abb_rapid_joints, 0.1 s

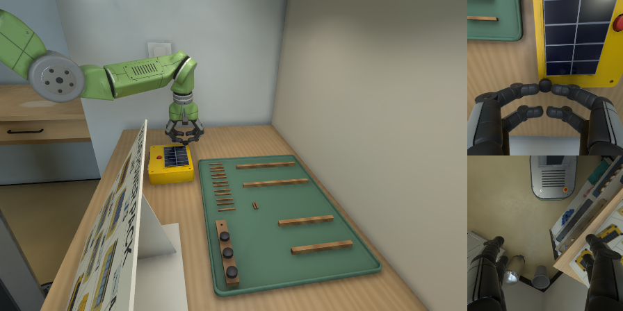R joints -20 -44 89 73 105 165 34, 377 -91 1057, 0 0 -100, 0 100 0, 126, tips 18 -74 147, 18 74 147, -18 74 147, -18 -74 147. L joints 84 7 17 70 136 110 114, 95 651 849, -13 9 -99, -59 -81 0, 15, tips 18 15 130, 18 -16 129, -18 -10 127, -18 10 127. Torso joints 825. Base. Camera 743 175 1237, -58 65 -49, 73 68 5
T_ROB_R: MoveAbsJ [-19.5,-43.6,88.8,73.0,104.9,164.9,34.5], vmax, fine, tool0;
T_ROB_R: g_MoveTo 126.1;
T_ROB_R: Set_thumb [18.4,-73.9,146.7];
T_ROB_R: Set_index [18.4,73.7,146.7];
T_ROB_R: Set_middle [-18.4,73.7,146.7];
T_ROB_R: Set_ring [-18.4,-73.7,146.7];
T_ROB_L: MoveAbsJ [83.9,7.4,17.3,70.5,136.5,110.3,114.1], vmax, fine, tool0;
T_ROB_L: g_MoveTo 15.3;
T_ROB_L: Set_thumb [18.4,15.3,129.9];
T_ROB_L: Set_index [18.4,-15.9,129.3];
T_ROB_L: Set_middle [-18.4,-9.8,127.1];
T_ROB_L: Set_ring [-18.4,9.8,127.0];
Set_torso [824.7];
Set_base [0.0,0.0,0.0];

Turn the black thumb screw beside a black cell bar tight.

T_ROB_R: MoveAbsJ [-19.6,-43.5,88.9,72.9,104.9,164.9,34.5], vmax, fine, tool0;
T_ROB_R: Set_ring [-18.4,-73.6,146.7];
T_ROB_L: MoveAbsJ [84.9,5.6,18.6,71.0,141.6,106.1,88.8], vmax, fine, tool0;
T_ROB_L: g_MoveTo 0.3;
T_ROB_L: Set_thumb [18.4,12.9,128.0];
T_ROB_L: Set_index [18.4,-11.0,127.6];
T_ROB_L: Set_middle [-18.4,-11.7,127.9];
T_ROB_L: Set_ring [-18.4,10.8,127.8];
Set_base [0.0,0.1,0.0];
